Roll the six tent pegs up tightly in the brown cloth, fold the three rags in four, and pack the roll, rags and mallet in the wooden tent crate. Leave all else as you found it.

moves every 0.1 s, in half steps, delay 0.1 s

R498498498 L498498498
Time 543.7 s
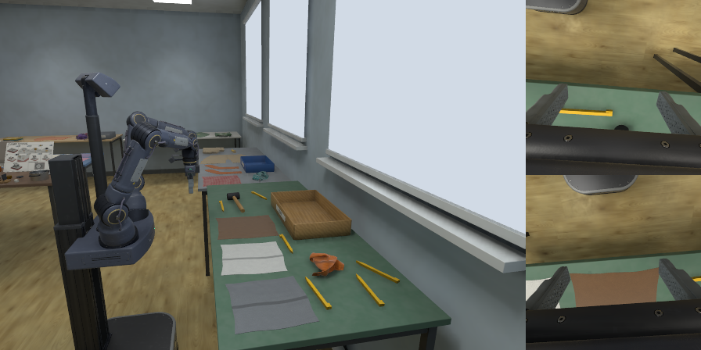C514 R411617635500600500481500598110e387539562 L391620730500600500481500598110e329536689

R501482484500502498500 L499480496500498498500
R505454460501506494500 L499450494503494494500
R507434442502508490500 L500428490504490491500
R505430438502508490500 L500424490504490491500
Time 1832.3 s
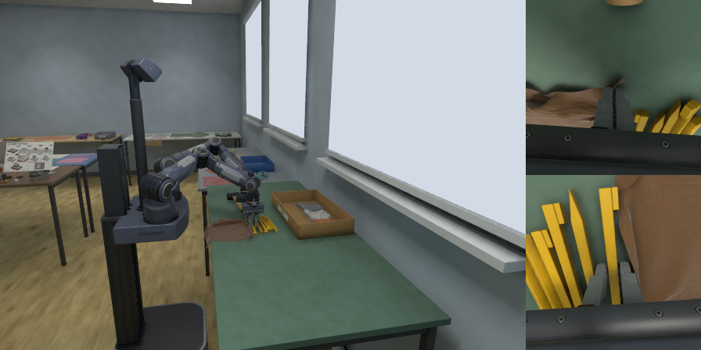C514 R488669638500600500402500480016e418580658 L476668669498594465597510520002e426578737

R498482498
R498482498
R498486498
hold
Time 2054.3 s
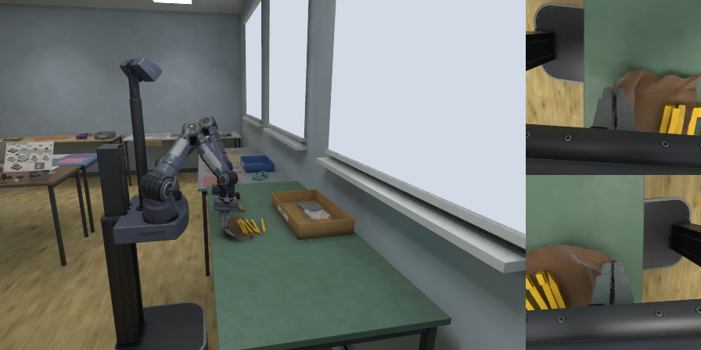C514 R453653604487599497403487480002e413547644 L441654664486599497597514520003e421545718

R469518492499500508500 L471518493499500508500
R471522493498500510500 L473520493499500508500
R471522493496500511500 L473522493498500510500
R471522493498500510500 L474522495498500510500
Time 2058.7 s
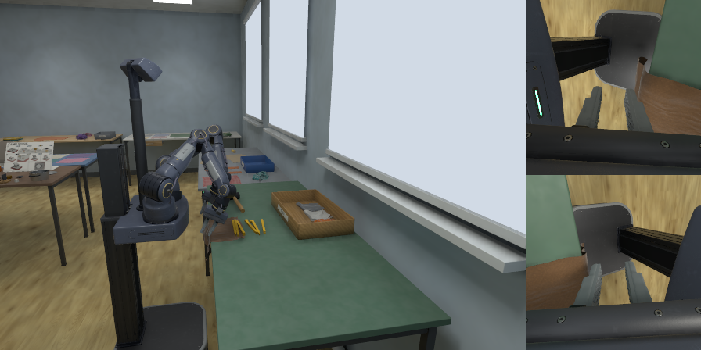C514 R433659599454588490414453483028e420555647 L420659659454588490586547518028e428557721

R510476502 L510478502
L502492500
hold
hold
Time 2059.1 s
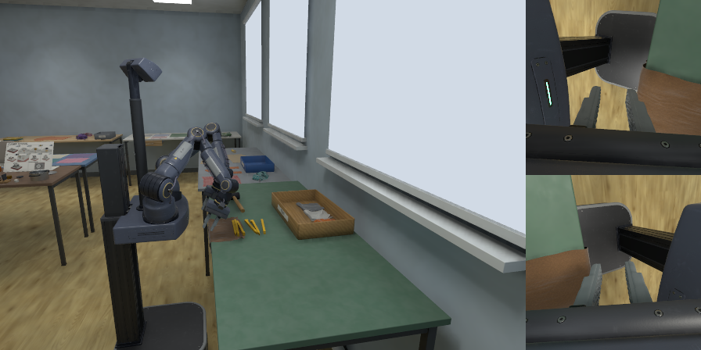C514 R435654600454588490414453483028e418553646 L423655660454588490586547518031e426554722

L498500498
hold
hold
hold
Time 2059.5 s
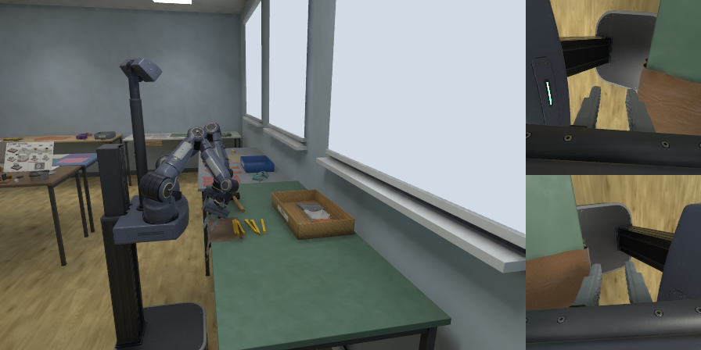C514 R435654600454588490414453483028e418553646 L423655660453588490586548518031e426554722

hold
hold
hold
hold
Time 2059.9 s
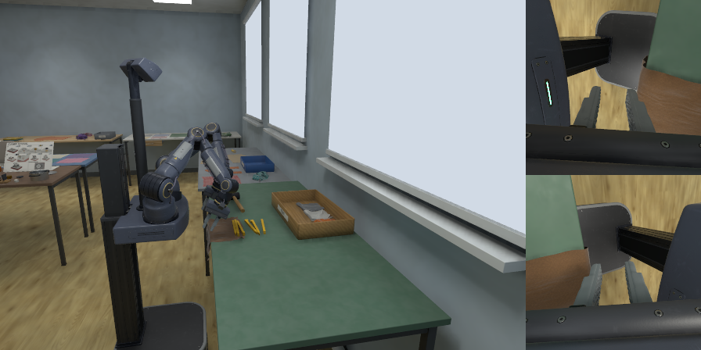C514 R435654600454588490414453483028e418553646 L423655660453588490586548518031e426554722

hold
hold
hold
hold
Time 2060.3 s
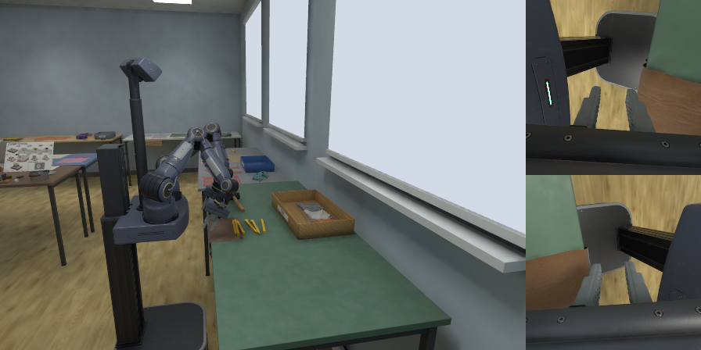C514 R435654600454588490414453483028e418553646 L423655660453588490586548518031e426554722

hold
hold
hold
hold
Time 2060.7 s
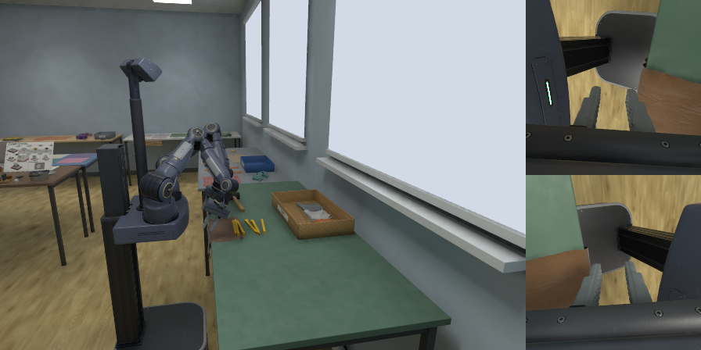C514 R435654600454588490414453483028e418553646 L423655660453588490586548518031e426554722

hold
R528486513502500488510 L522488512498498489506
R556474529505500474517 L544478524494496477512
R569466535508498469500 L555472532493496472500
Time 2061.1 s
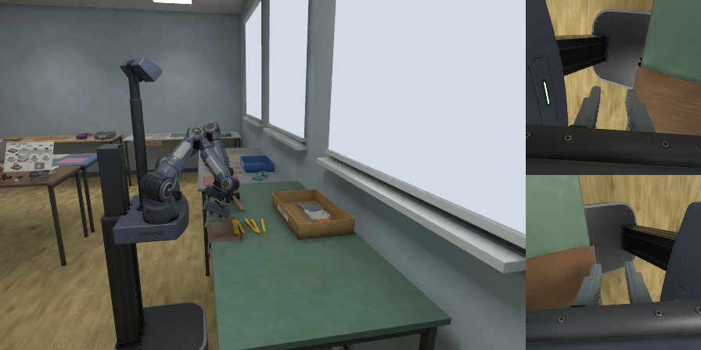C514 R439653602459591491411458482028e417552646 L426653662458590489588543518031e425553723

R569468535507498471528 L553474532493496472518
R571470533505500472500 L555474530495496473500
R573472536504500476512 L555472530493496472512e453480526
R571478533506500481500 L557478531492496476500e462492528
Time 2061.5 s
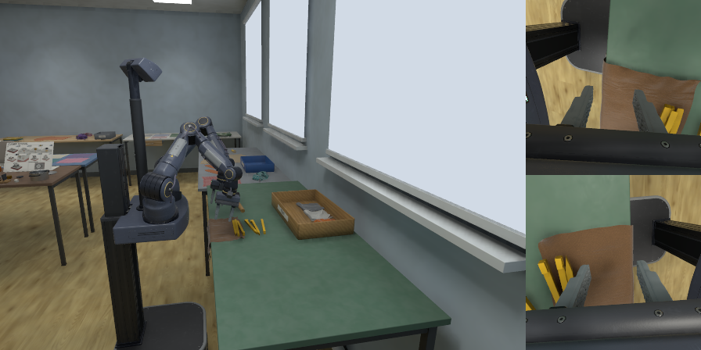C514 R454646609478597495405478480063e410547645 L438648669477596483595526519055e414546728

R571480533505500485513 L561482534491496480513e471502525
R572482531502500488500 L563486534491498482500
R572482531502500488512 L561486534491500482514
R572482531502500488500 L561488534491498484500
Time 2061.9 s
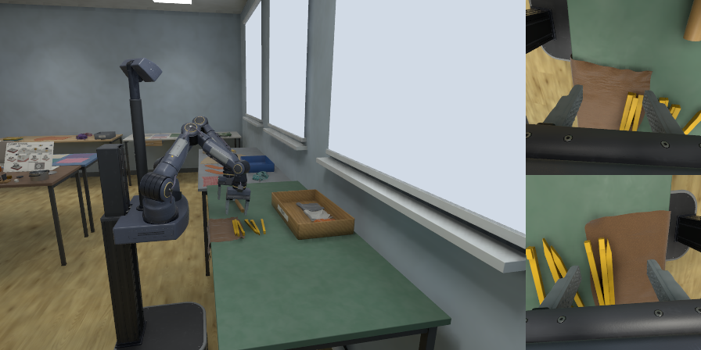C514 R470642617489599497403488480088e412548645 L451644676492597476597513520080e407546734

R572480531504500487512 L561488532491498484513
R573480532504500487500 L565486534491498482500
R566482528502500488500 L557486531493498484500
R540488517501500492500 L535492519496500491500
